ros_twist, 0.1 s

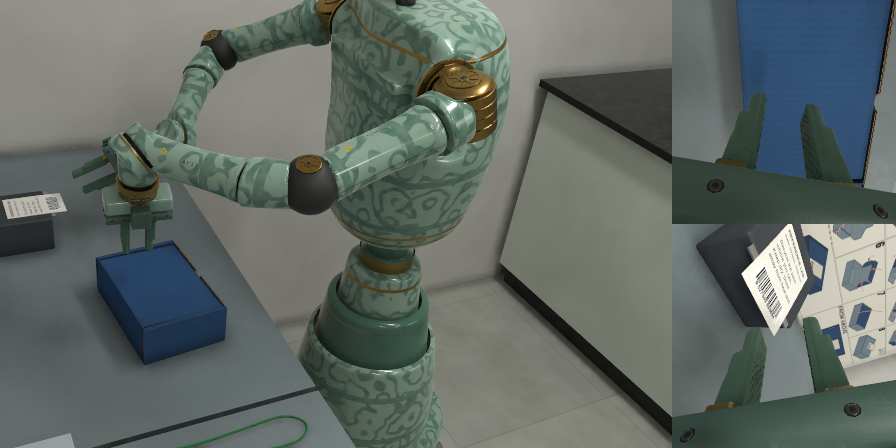R 616 -245 122, 87 -17 -46, 45 -9 89, 30. L 573 71 160, -2 -17 -98, -100 6 1, 28. Base. Camera 810 1218 945, -41 -75 -52, -90 41 12

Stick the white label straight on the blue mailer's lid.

right_twist: {linear: {x: 0.021, y: -0.011, z: -0.079}, angular: {x: -0.06, y: -0.75, z: 0.52}}
right_gripper: {position: 0.030}
left_twist: {linear: {x: -0.001, y: 0.000, z: -0.004}, angular: {x: 0.00, y: 0.00, z: 0.00}}
left_gripper: {position: 0.028}
cmd_vel: {linear: {x: 0.000, y: 0.000}, angular: {z: 0.00}}
